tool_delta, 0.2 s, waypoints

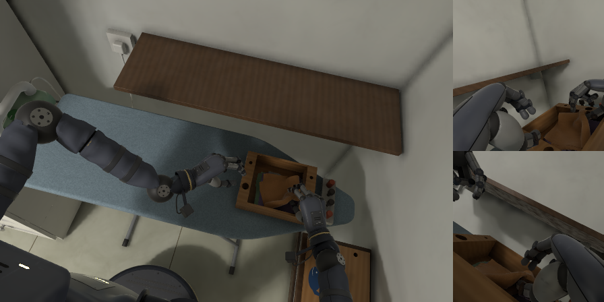R 262 878 315, -22 71 67, -3 -69 72, 23, tips 15 28 124, 24 66 125, 6 66 125, -10 41 65, -21 39 60. L 83 811 346, 74 67 7, -51 63 -59, 24, tips 15 -27 124, 23 -67 125, 7 -66 125, -10 -40 66, -21 -39 60. Base. Camera 1833, 6 88 47, 100 -7 0

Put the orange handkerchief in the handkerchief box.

R497499491500500500499t500500500i500500500m500500500r500500501l501500499 L500500501500499501499t500501500i500499500m500500500r500500500l500500500 B500500500
